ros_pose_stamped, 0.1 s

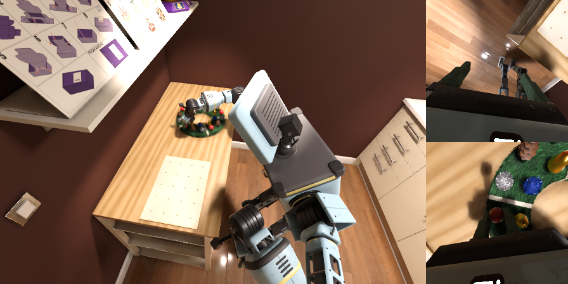R 481 -601 881, 26 -24 -94, -63 -77 2, 29. L 364 278 1104, 1 0 -100, 0 -100 0, 110. Base. Camera 499 458 1837, -14 -66 -73, -98 18 3
right_pose: {position: {x: 0.4812, y: -0.6007, z: 0.8810}, orientation: {x: 0.927, y: -0.329, z: 0.163, w: 0.069}}
right_gripper: {position: 0.0293}
left_pose: {position: {x: 0.3639, y: 0.2778, z: 1.1040}, orientation: {x: 1.000, y: 0.001, z: 0.003, w: 0.000}}
left_gripper: {position: 0.1100}
base: {forward: 0.0000, left: 0.0000, turn_left: 0.000}

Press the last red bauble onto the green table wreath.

right_pose: {position: {x: 0.4815, y: -0.6008, z: 0.8830}, orientation: {x: 0.928, y: -0.329, z: 0.162, w: 0.070}}
right_gripper: {position: 0.0197}
left_pose: {position: {x: 0.3636, y: 0.2783, z: 1.1040}, orientation: {x: 1.000, y: 0.000, z: 0.004, w: 0.000}}
base: {forward: -0.0001, left: 0.0002, turn_left: 0.000}
